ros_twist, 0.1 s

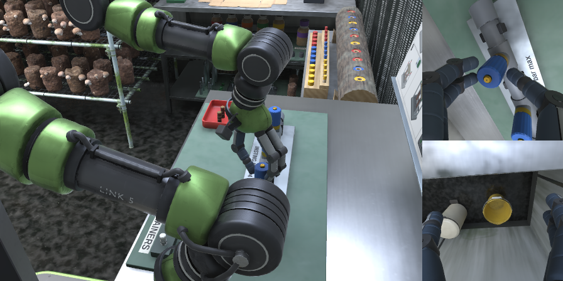R 625 -271 88, 0 0 -100, 100 0 0, 126, tips 0 -75 146, 12 74 147, -12 74 147. L 677 55 115, 26 -18 -95, -79 53 -31, 35, tips 0 27 145, 12 -26 147, -12 -26 147. Base. Camera 728 -549 617, -20 79 -58, 98 21 -4

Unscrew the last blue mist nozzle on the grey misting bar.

right_twist: {linear: {x: 0.000, y: 0.000, z: 0.000}, angular: {x: 0.00, y: 0.00, z: 0.00}}
right_gripper: {position: 0.126}
right_thumb: {thumb_x: 0.000, thumb_y: 0.000, thumb_z: 0.000}
right_index: {index_x: 0.000, index_y: 0.000, index_z: 0.000}
right_middle: {middle_x: 0.000, middle_y: 0.000, middle_z: 0.000}
left_twist: {linear: {x: 0.012, y: 0.000, z: 0.000}, angular: {x: -0.03, y: -0.01, z: -2.23}}
left_gripper: {position: 0.036}
left_thumb: {thumb_x: 0.000, thumb_y: 0.000, thumb_z: 0.000}
left_index: {index_x: 0.000, index_y: 0.000, index_z: 0.000}
left_middle: {middle_x: 0.000, middle_y: 0.000, middle_z: 0.000}
cmd_vel: {linear: {x: 0.000, y: 0.000}, angular: {z: 0.00}}
